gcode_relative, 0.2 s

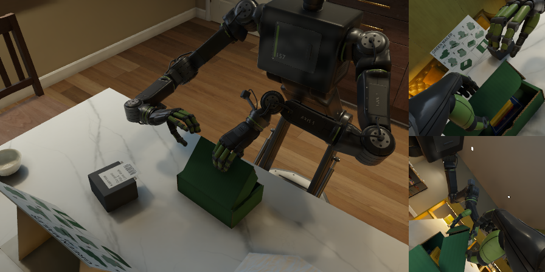R 491 -130 923, 11 87 -48, -28 49 82, 58, tips 16 14 125, 21 84 125, 4 90 125, -12 87 122, -28 89 109. L 485 15 898, 14 -6 -99, -92 36 -15, 58, tips 15 -9 124, 20 -84 126, 4 -80 126, -12 -81 122, -27 -83 109. Base. Camera 1212 499 1713, -61 -48 -64, -62 78 1

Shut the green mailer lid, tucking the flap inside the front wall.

T1 G91 G1 X0.8 Y-7.5 Z3.2 A-2.0 B2.3 C-3.8 S50.3
T1 M100 (thumb) -2.0 -7.6 1.1
T1 M100 (index) -0.3 -5.2 -0.3
T1 M100 (middle) 0.2 -8.7 0.4
T1 M100 (ring) 0.1 -12.4 0.0
T1 M100 (little) -0.3 -11.2 0.6
T2 G91 G1 X-0.4 Y-0.9 Z-3.2 A-1.3 B-3.9 C0.1 S51.3
T2 M100 (thumb) -0.1 -9.2 0.0
